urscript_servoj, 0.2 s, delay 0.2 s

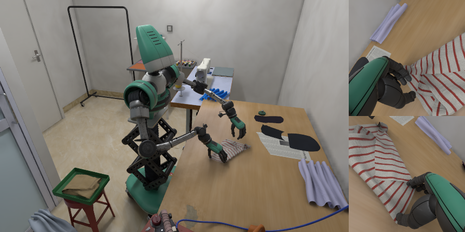R joints 29 39 -45 111 18 -71 46, 494 -134 816, 1 1 -100, 100 8 2, 72, tips 15 16 124, 21 102 125, 4 104 126, -13 102 122, -27 98 106. L joints 62 33 -67 86 48 -55 24, 595 75 859, 2 -1 -100, -89 45 -2, 22, tips 15 -28 125, 21 -65 125, 4 -65 125, -13 -65 122, -27 -67 109. Torso joints 274. Base. Camera 616 -1192 1731, -30 81 -51, 94 34 -1
servoj([0.5084, 0.6760, -0.7767, 1.9322, 0.3162, -1.2330, 0.8007]) # right
rq_move(64) # right
set_thumb([0.015, 0.016, 0.124]) # right
set_index([0.021, 0.102, 0.125]) # right
set_middle([0.004, 0.104, 0.126]) # right
set_ring([-0.013, 0.102, 0.122]) # right
set_little([-0.027, 0.098, 0.106]) # right
servoj([1.0872, 0.5806, -1.1779, 1.4924, 0.8389, -0.9537, 0.4253]) # left
rq_move(198) # left
set_thumb([0.015, -0.028, 0.125]) # left
set_index([0.021, -0.065, 0.125]) # left
set_middle([0.004, -0.065, 0.125]) # left
set_ring([-0.013, -0.065, 0.122]) # left
set_little([-0.027, -0.067, 0.109]) # left
set_torso([0.274])
set_base([0.000, 0.000, 0.0000])

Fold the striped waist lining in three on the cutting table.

servoj([0.5056, 0.6765, -0.7778, 1.9312, 0.3117, -1.2277, 0.8025]) # right
rq_move(60) # right
set_thumb([0.015, 0.015, 0.125]) # right
set_index([0.021, 0.104, 0.125]) # right
set_middle([0.004, 0.103, 0.125]) # right
set_ring([-0.012, 0.102, 0.122]) # right
set_little([-0.027, 0.099, 0.105]) # right
servoj([1.0676, 0.5828, -1.1724, 1.5329, 0.7468, -1.0007, 0.5714]) # left
set_middle([0.004, -0.065, 0.126]) # left
set_ring([-0.012, -0.065, 0.121]) # left
